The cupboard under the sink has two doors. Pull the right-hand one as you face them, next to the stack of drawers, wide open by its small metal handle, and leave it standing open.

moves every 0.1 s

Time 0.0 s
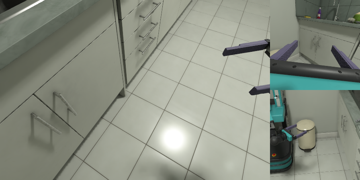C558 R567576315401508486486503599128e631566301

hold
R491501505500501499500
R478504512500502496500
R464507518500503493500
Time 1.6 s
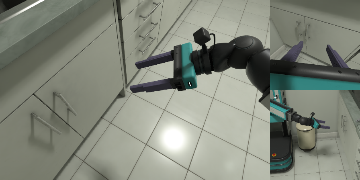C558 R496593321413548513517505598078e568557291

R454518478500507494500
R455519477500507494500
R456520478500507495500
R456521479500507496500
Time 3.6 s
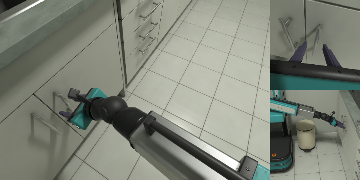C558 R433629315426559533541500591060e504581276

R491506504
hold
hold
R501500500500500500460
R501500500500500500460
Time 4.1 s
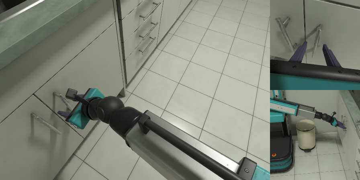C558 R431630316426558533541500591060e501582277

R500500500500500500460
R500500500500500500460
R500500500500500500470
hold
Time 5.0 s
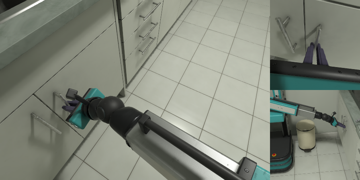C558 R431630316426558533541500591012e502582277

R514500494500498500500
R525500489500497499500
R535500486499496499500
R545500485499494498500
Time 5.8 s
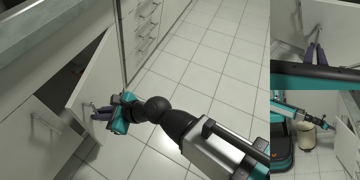C558 R463630306423560521526500597012e532580274

R556500498500493498500
R555500501500493498500
R555500504500493498500
R555500508500493499500
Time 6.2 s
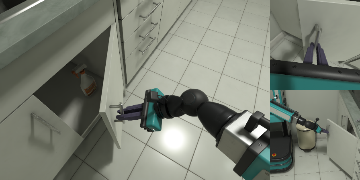C558 R486630306422562512515500599012e553579277

R555500511500493499500
R554500514500493498500
R553500517500493498500
R551500521500493499500
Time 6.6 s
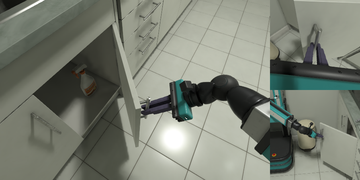C558 R509630312422563503504500600012e571578287

R551500524500494499500
R549500527500494499500
R548500529500493499500
R546500532500493500500
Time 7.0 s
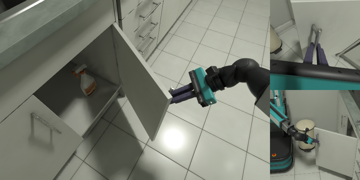C558 R529630322422563495493500600012e588579302

R544500535500493500500
R541500538500493500500
R539500540500493500500
R536500543500494500500
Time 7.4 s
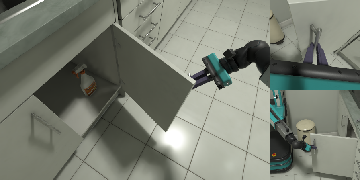C558 R547630337423562486482500598012e602580323

R534500544500494500500
R529500542500494500500
R523500539500495500500
R517500530500497500500
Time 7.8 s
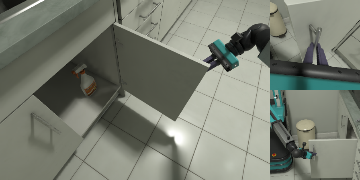C558 R560630356424561477471500596012e613582349

R511500521500498500500
R505500510
hold
hold
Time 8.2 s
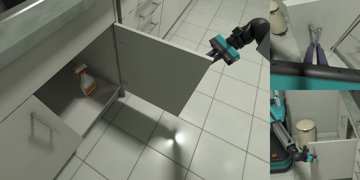C558 R562630360425561476470500595012e614582353

R500500500500500500513
hold
hold
hold
hold
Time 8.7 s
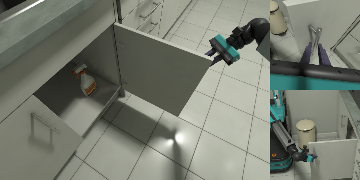C558 R562630360425561476470500595025e614582353

hold
R502498501
R513488505
R527477509
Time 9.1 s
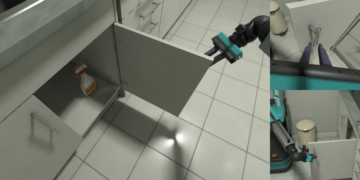C558 R566627361425561476470500595025e616580353

R538470512
R541467513500500500540
R541467512500500500540
R536471511500500500540
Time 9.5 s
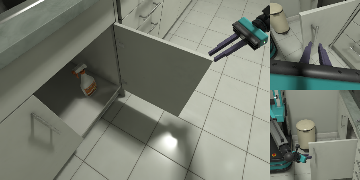C558 R583613366425561476470500595032e630568358

R521483507500500500540
R507494503500500500540
R500499500499500500540
R500500499500500500540
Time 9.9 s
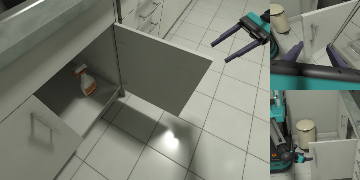C558 R586610368425561476470500595098e635565360

R500500500500500500540
hold
hold
hold
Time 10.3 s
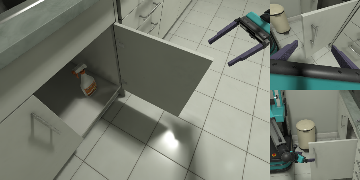C558 R586610368425561476470500595127e635565360

hold
hold
hold
hold
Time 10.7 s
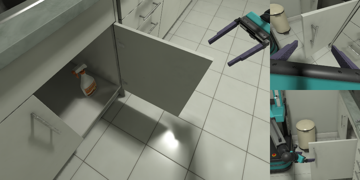C558 R586610368425561476470500595127e635565360

hold
hold
hold
hold
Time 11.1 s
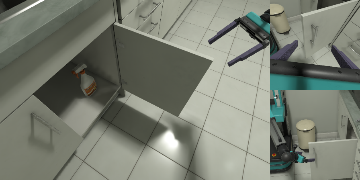C558 R586610368425561476470500595127e635565360

done
